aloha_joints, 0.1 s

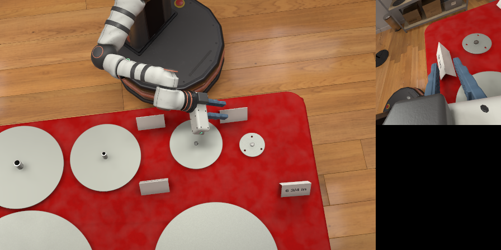R joints 17 72 103 107 -61 -34, 510 -308 66, 59 60 -54, 71 -70 -1, 33. Torso joints 518. Camera 946 -968 1916, -24 27 -93, 79 62 -2
[0.292, 1.264, 1.804, 1.871, -1.073, -0.599, 0.34, 0.518]

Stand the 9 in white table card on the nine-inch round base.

[0.283, 1.235, 1.784, 1.850, -1.077, -0.624, 0.34, 0.518]
